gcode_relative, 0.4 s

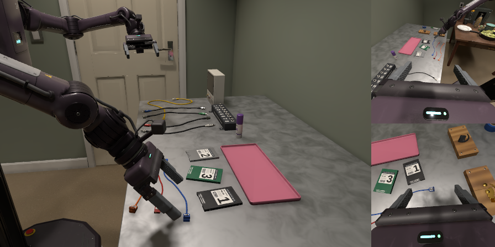R 493 -527 76, 61 -21 -76, -33 -94 0, 110. L 539 107 304, -1 -90 -43, -100 2 -2, 110. Camera 378 -972 432, 28 88 -38, 95 -31 -1

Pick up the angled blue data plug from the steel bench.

T1 G91 G1 X0.5 Y-0.2 Z-5.2 A-0.1 B-0.4 C0.0 S70.0
